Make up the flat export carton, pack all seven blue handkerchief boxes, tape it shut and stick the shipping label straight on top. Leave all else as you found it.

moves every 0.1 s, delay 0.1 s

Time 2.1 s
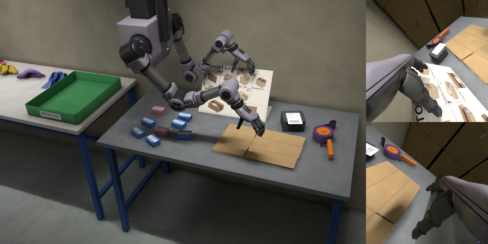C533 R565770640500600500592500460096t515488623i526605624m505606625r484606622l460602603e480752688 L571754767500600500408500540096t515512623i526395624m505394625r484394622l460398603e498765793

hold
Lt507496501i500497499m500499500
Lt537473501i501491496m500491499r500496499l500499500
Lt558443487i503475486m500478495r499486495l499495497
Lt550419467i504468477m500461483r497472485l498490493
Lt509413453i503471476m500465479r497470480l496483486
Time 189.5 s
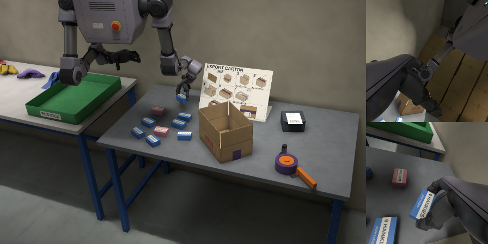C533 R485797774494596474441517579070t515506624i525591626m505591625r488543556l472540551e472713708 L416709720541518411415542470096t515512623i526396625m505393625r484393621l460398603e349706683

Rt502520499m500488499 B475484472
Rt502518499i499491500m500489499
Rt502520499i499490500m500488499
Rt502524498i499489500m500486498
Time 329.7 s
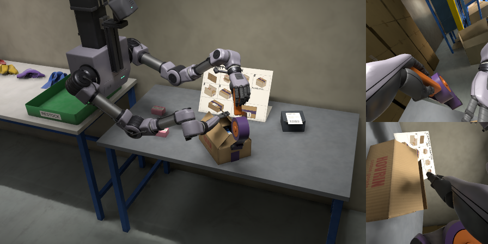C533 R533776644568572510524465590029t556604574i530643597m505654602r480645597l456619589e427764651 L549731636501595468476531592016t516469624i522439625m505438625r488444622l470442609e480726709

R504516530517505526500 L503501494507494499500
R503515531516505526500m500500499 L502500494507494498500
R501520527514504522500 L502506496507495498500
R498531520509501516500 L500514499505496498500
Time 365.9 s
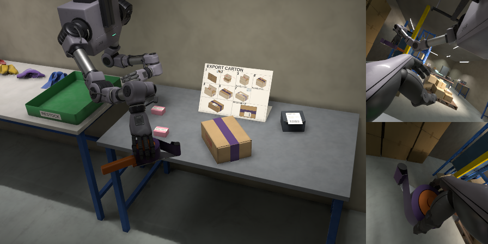C533 R450725553496600504521505402096t515495625i527611619m505612623r484607621l460604601e398704633 L400741740406520473484543589051t515486624i523421625m505420625r486420622l465420609e371738811

R495496494t501529502i505491503m498483502r498491502 L493498503
R498498498499502500500i505491503m498483502r498491502
Ri505491503m498483502r498491502
Ri505491503m498483502r498491502
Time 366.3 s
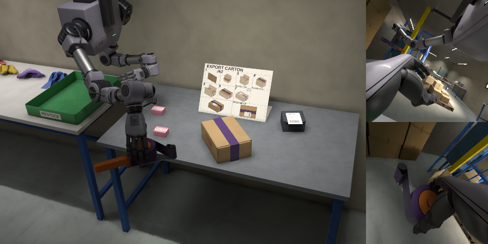C533 R449725551497600503515503401096t516495625i527611619m505612623r484607621l460604601e397704633 L398741741405519473483543589051t515486624i523421625m505420625r486420622l465420609e370737811

Ri505491503m498483502r498491502 B501500501
Rt500529502i505491503m498483502r498491502 L500500500 B504499506
Ri505491503m498483502r498491502 B510498515
Ri505492503m498483502r498491502 B517497526
Ri505492503m498483502r498491502 L502500499 B524496536
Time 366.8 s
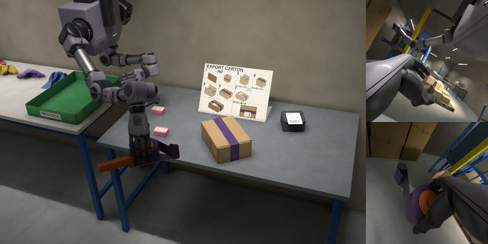C533 R453725552497600503517504401096t516495625i527611619m505612623r484607621l460604601e401704632 L399741740406519472482543589051t515486624i523421625m505420625r486420622l465420609e370737810

Ri505491503m498483502r498491502 B530496546
Ri505491503m498483502r498491502 B536495555
Ri505491503m498483502r498491502 B541495563
Rt499529502i505491503m498483502r498491502 B546494570
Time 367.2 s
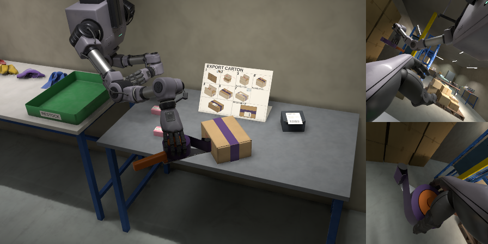C533 R487725557497600503529503404096t516495625i527611619m505612623r484607621l460604601e425704630 L411741737410519460471543586051t515486624i523421625m505420625r486420622l465420609e372737804

R502498500499500500500i506491503m498483502r498491502 B550494575
Ri506491503m498483502r498491502 B553494580
Ri506492503m498483502r498491502 B554494582
Ri506492503m498483502r498491502 B555494584
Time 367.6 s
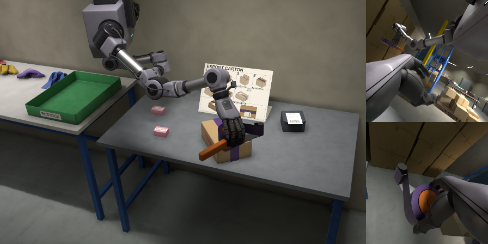C533 R551725579496600501551503414096t515495625i527611619m505612623r484607621l460604601e478704637 L433741736422519440451543576051t515486624i523421625m505420625r486420622l465420609e381737790

Ri506492503m498483502r498491502 B556493585
R500498500i506491503m498483502r498491502 B557493586
Ri506491503m498483502r498491502 B554494581
Ri506491503m498483502r498491502 B551495578
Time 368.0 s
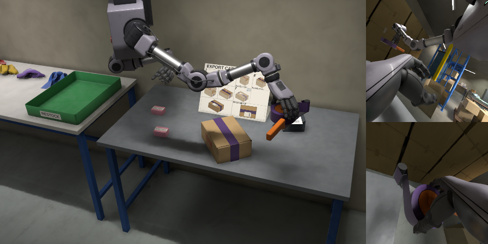C533 R600725611496600500568503427096t515495625i527612619m505612623r484607621l460604601e512704649 L452741739437519425436543564051t515486624i523421625m505420625r486420622l465420609e388737781

Ri506492503m498483502r498491502 B548495573
Ri506492503m498483502r498491502 B543494566
Ri506492503m498483502r498491502 B538494559
Ri506491503m498483502r498491502 B533495551
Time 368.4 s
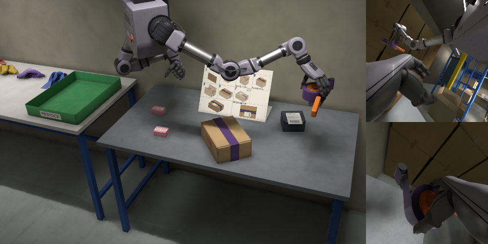C533 R642725652496600500582503443096t515495625i527612619m505612623r484607621l460604601e547704671 L470741746454519413424543549051t515486624i523421625m505420625r486420622l465420609e398737774

Ri506491503m498483502r498491502 B528496542
Ri506492503m498483502r498491502 B521497532
Ri506492503m498483502r498491502 B514498521
R499499498i506492503m498483502r498491502 B507499510
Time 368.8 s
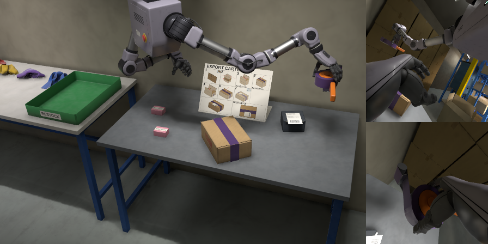C533 R662724681496600499588503454096t515495625i527612619m505612623r484607621l460604601e566704688 L480741752466519408419543539051t515486624i523421625m505420625r486420622l465420609e405737771

Ri506492503m498483502r498491502
Ri506492503m497483503r498491502
Ri506492503m497483503r498491502
Rt500529502i506492503m497483502r498491502
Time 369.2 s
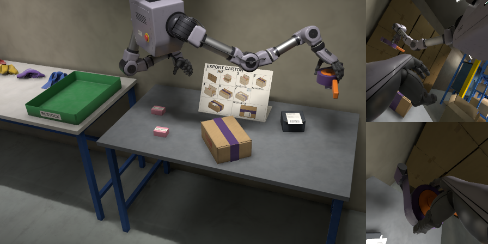C533 R664725685496600499589503455096t515495625i527612619m505612623r484607621l460604601e568704690 L481741753467519407418543538051t515486624i523421625m505420625r486420622l465420609e406737771

Ri506492503m497483502r498491502
Ri506492503m497483502r498491502
Ri506492503m497483502r498491502
Ri506492503m497483502r498491502
Ri506492503m497483502r498491502
Ri506491503m497483502r498491502
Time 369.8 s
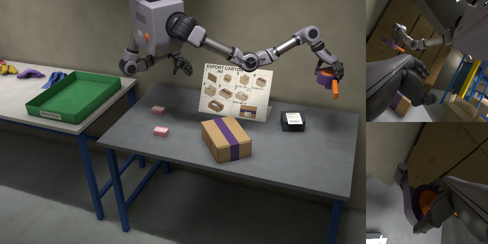C533 R664725685496600499589503455096t515495625i527612619m505612623r484607621l460604601e568704690 L481741753467519407418543538051t515486624i523421625m505420625r486420622l465420609e406737771

R500499500i506491503m497483502r498491502
R500502500i506492503m497483502r498491502e500503500 L500504500e500504500
R501508500i506492503m497483502r498491502e500509500 L500510500e500510500
R501515500i506492503m497483502r498491502e501516500 L500516500e500517500
R500520500i506492503m497483502r498491502e500521500 L501521500e500521500
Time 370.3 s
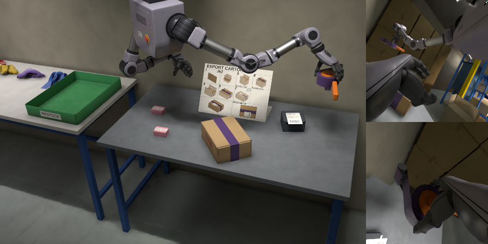C533 R665729685496600499589503455096t515495625i527612619m505612623r484607621l460604601e568708690 L481745753467519408418543538051t515486624i523421625m505420625r486420622l465420609e406740771

R500524500i506492503m497483502r498491502e499523500 L501525500e501522500
R500525500i506492503m497483502r498491502e499523500 L501527500e501522499
R501522500i506491503m497483502r498491502e500522500 L500524500e500521500
R501521500i506491503m497483502r498491502e500522500 L500522500e500522500
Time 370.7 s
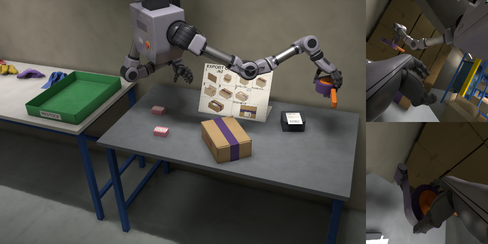C533 R664738685496600499589503455096t515495625i527612619m505612623r484607621l460604601e568715690 L481754753467519407418543538051t515486624i523421625m505420625r486420622l465420609e406747771

R501519500i506492503m497483502r498491502e500521500 L500521500e500522500
R500521499i506492503m497483502r498491502e500522500 L501522500e500522499
R500519499i506492503m497483502r498491502e500521500 L501521499e500522499
R500520500i506492503m497483502r498491502e500521500 L500522500e500522499
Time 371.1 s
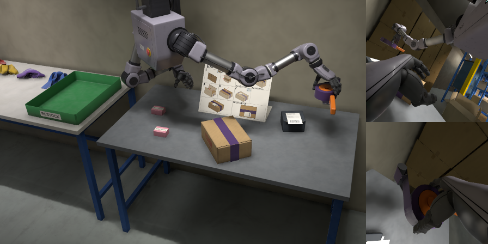C533 R664747685496600499589503455096t515495625i527612619m505612623r484607621l460604601e568724690 L481763753467519407418543538051t515486624i523421625m505420625r486420622l465420609e406756771

R501519500i506492503m497483502r498491502e500520500 L500522500e500521500
R501519500i506491503m497483502r498491502e501520500 L500520500e500521500
R500520500i506491503m497483502r498491502e501521500 L501521500e500522500
R500519500i506492503m497483502r498491502e501521500 L501521500e500522500
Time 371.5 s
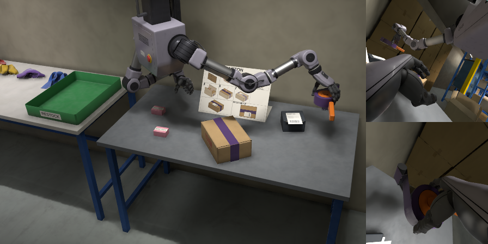C533 R664757685496600499589503455096t515495625i527612620m505612623r484607621l460604601e568735690 L481773753467519407418543538051t515486624i523421625m505420625r486420622l465420609e406767771

R500519500i506492503m497483502r498491502e500521500 L501521500e500522500
R501519500i506492503m497483502r498491502e501521500 L500521500e500521500
R501519500i506492503m497483502r498491502e501520500 L500520500e500521500
R501518500i506492503m497483502r498491502e501520500 L500519500e500521500
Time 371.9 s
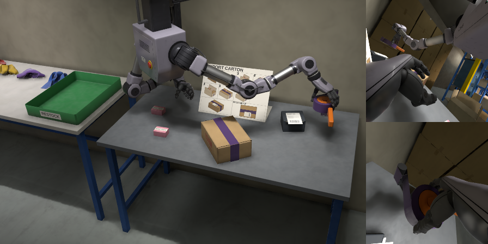C533 R664764685496600499589503455096t515495625i527612620m505612623r484607621l460604601e568742690 L481780753467519407418543538051t515486624i523421625m505420625r486420622l465420609e406774771

R500514500i506491503m497483502r498491502e502519500 L501515500e499521500
R500508500i506491503m497483502r498491502e501513500 L501510500e499515499
Ri506492503m497483502r498491502
Ri506492503m497483502r498491502
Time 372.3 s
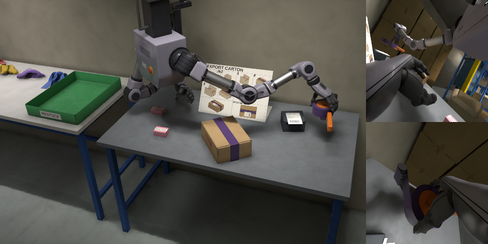C533 R664769685496600499589503455096t515495625i527612620m505612623r484607621l460604601e568749690 L481786753467519407418543538051t515486624i523421625m505420625r486420622l465420609e406782771

Ri506492503m497483502r498491502
Ri506492503m497483502r498491502
Ri506492503m497483502r498491502
R501501500i506491503m497483502r498491502
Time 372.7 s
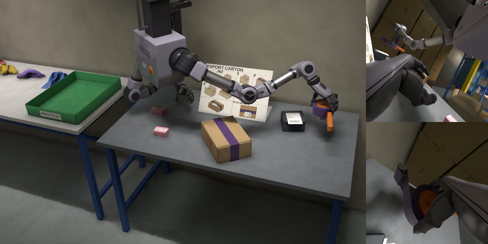C533 R664770685496600499589503455096t515495625i527612620m505612623r484607621l460604601e568749690 L481786753467519407418543538051t515486624i523421625m505420625r486420622l465420609e406782771

R502506501i506491503m497483502r498491502
R502515502i507491503m497483502r498491502
R502527502i506492503m497483502r498491502
R502535502i507492503m497483502r498491502
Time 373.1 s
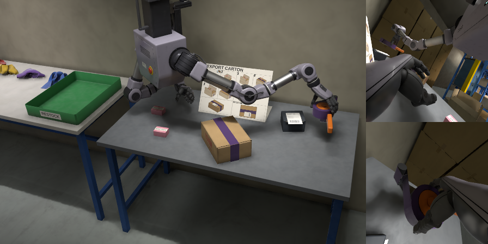C533 R665774685496600499589503455096t515495625i527612620m505612623r484607621l460604601e568750690 L481786753467519407418543538051t515486624i523421625m505420625r486420622l465420609e406782771

R501538501499499500500i507492503m497483502r498491502
R500534501i507492503m497483502r498491502
R499526500i507492503m497483502r498491502
R500516500i507492503m497483502r498491502
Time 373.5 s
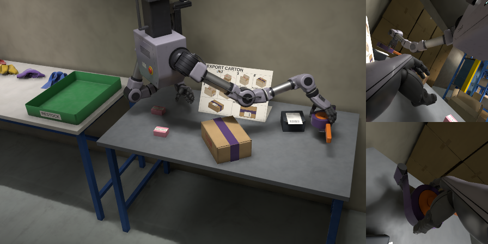C533 R665789686496600498590503456096t515495625i527612620m505612623r484607621l460604601e565754691 L481786753467519407418543538051t515486624i523421625m505420625r486420622l465420609e406782771

R501506500i507491503m497483502r498491502
R501500500t501529502i507491503m497483502r498491502
Ri507491503m497483502r498491502
Ri507492503m497483502r498491502
R500500500i507492503m497483502r498491502
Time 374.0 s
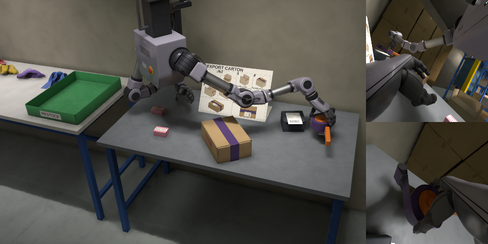C533 R665792686496600498590503456096t516495625i527612620m505612623r484607621l460604601e564755691 L481786753467519407418543538051t515486624i523421625m505420625r486420622l465420609e406782771

R501505500500500500500t500529502i507492503m497483502r498491502
R501512500i507492503m497483502r498491502
R501520499500499501500i507491503m497483502r498491502
R500526499500499501500i507491503m497483502r498491502
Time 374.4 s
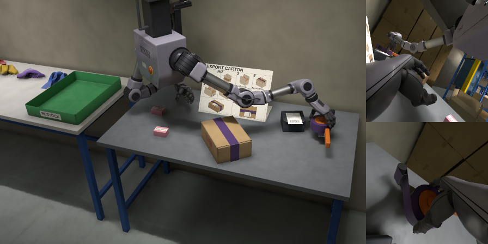C533 R665796686496600499590503456096t516495625i527612620m505612623r484607621l460604601e564755691 L481786753467519407418543538051t515486624i523421625m505420625r486420622l465420609e406782771

R500526499i507491503m497483502r498491502
R500523500500500500500i507492503m497483502r498491502
R501518500i507492503m497483502r498491502
R501514500t499529502i507492503m497483502r498491502
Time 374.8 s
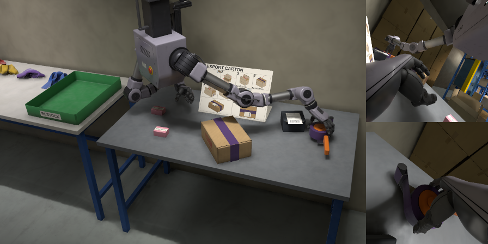C533 R665807686494600499590505457096t516495625i527612620m505612623r484607621l460604601e563756693 L481786753467519407418543538051t515486624i523421625m505420625r486420622l465420609e406782771

R501509500i507492503m497483502r498491502
R501504500i507491503m497483502r498491502
Ri507491503m497483502r498491502
Ri507491503m497483502r498491502
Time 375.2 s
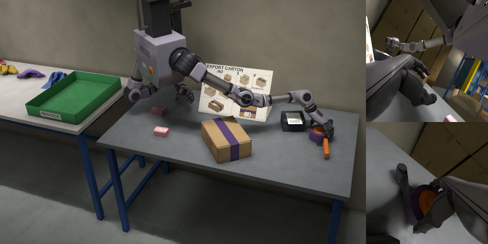C533 R665810686494600499590505457096t515495625i527612620m505612623r484607621l460604601e564755694 L481786753467519407418543538051t515486624i523421625m505420625r486420622l465420609e406782771

Ri507492503m497483502r498491502
Ri507492503m497483502r498491502
R501500500t500517502i503495502m498490502r499495502
Rt500503500i501499500m500498500r500499500
R500500500t500499500i500500499m500501500r500501500
Ri500501499m500501499r500501499l500501499
Rm500501499r500501499l500502499
Rt500501501i500502500m500501499r500501499
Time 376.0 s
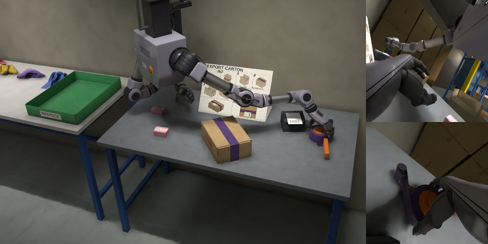C533 R665810686495600499590504457096t515492624i527613618m505614622r484608621l460605601e564756694 L481786753467519407418543538051t515486624i523421625m505420625r486420622l465420609e406782771

Rt500498500i501505497m500504497r500504497l499504497
Rt500490496i501509494m500506495r499507496l499505496
Rt500482491i501512490m500508493r499509495l499506495
Rt500479489i501513490m500508493r499509494l498510491
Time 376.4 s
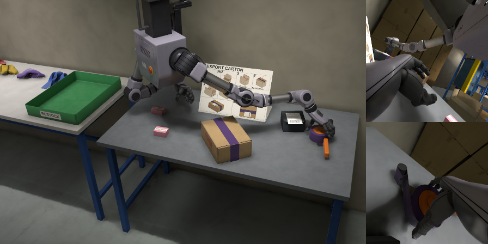C533 R665810686495600499590504457096t515486622i528620614m505619618r483614617l459608599e564756694 L481786753467519407418543538051t515486624i523421625m505420625r486420622l465420609e406782771

Rt500488494i501508494m500504497
Rt500496498i500503498m500501500l499506495
Ri500499501m500498502
Ri500498502m500497502
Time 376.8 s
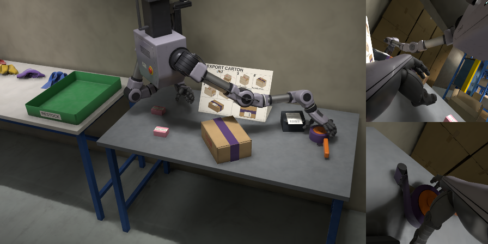C533 R665810686495600499590504457096t515471615i529630607m505624614r482621612l457616593e564756694 L481786753467519407418543538051t515486624i523421625m505420625r486420622l465420609e406782771

Ri500497502m500498501
Ri500497502
Ri500497503
hold
Ri500497503
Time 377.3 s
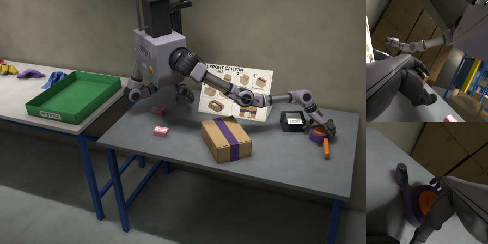C533 R665810686495600499590504457096t515471615i528626611m505622615r482621612l457616592e564756694 L481786753467519407418543538051t515486624i523421625m505420625r486420622l465420609e406782771

Ri500497502
Ri500497502
Ri500497502
hold
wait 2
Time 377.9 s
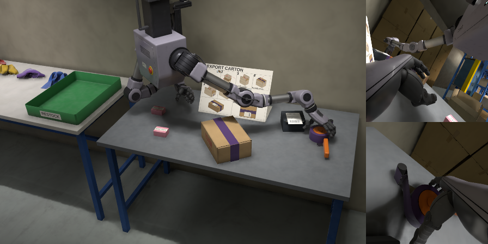C533 R665810686495600499590504457096t515471615i528621614m505622615r482621612l457616592e564756694 L481786753467519407418543538051t515486624i523421625m505420625r486420622l465420609e406782771

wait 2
R500498500
R500492500
R500480499
R500469499500500501500
R501460499
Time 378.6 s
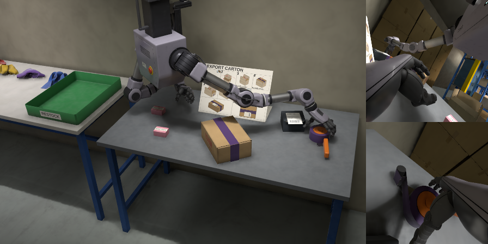C533 R665805685495600499590504457096t515471615i528621614m505622615r482621612l457616592e563756692 L481786753467519407418543538051t515486624i523421625m505420625r486420622l465420609e406782771

R501459500
R500468500
R499480500
R499491500
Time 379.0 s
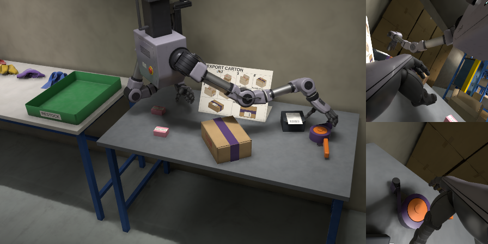C533 R665792685494600499590505457096t515471615i528621614m505622615r482621612l457616592e565754691 L481786753467519407418543538051t515486624i523421625m505420625r486420622l465420609e406782771

R500498500
hold
hold
hold
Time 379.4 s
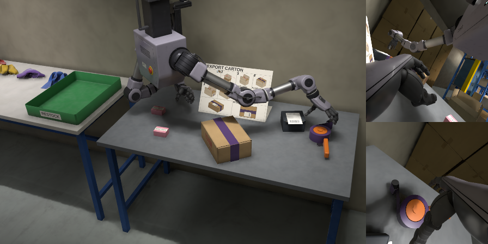C533 R665789685494600499590505457096t515471615i528621614m505622615r482621612l457616592e565753691 L481786753467519407418543538051t515486624i523421625m505420625r486420622l465420609e406782771

hold
R499501501
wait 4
Rt500501501i500499502
Rt500506503i499495505m500496503r501485504l501497503
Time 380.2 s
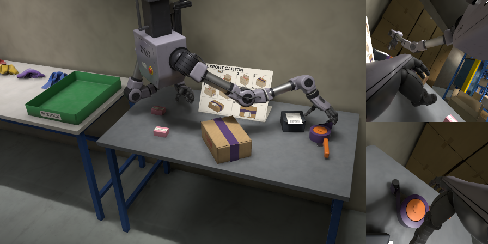C533 R665789686494600499590505457096t515471615i528621614m505622615r482621612l457616592e565754691 L481786753467519407418543538051t515486624i523421625m505420625r486420622l465420609e406782771

Rt500511506i499489508m500491507r505445499l507470514
Rt500513506i499487508m500487509r506427475l514434503
Rt500511505i499489506m500488507r504441452l514428469
Rr501473456l508456454
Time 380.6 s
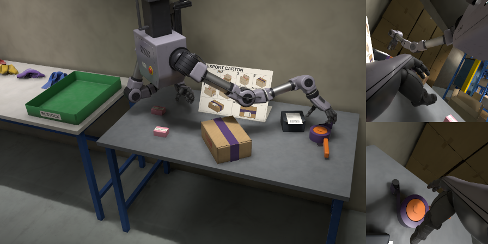C533 R665789686494600499590505457096t515481621i527612622m505614622r487567610l465582606e565754691 L481786753467519407418543538051t515486624i523421625m505420625r486420622l465420609e406782771

Ri500498501r500494477
hold
Rl500500497
R500499500 L500499500
